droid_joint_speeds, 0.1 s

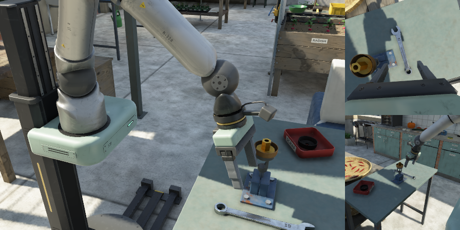R joints 42 29 35 110 -33 29 25, 573 -134 124, 33 -7 -94, -20 -98 0, 80. Torso joints 483. Camera 625 -705 576, -32 82 -48, 93 36 -2

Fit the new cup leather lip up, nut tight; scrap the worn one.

[0.12, -0.15, 0.13, 0.05, 0.19, 0.12, -0.08, 0.27, -0.001]
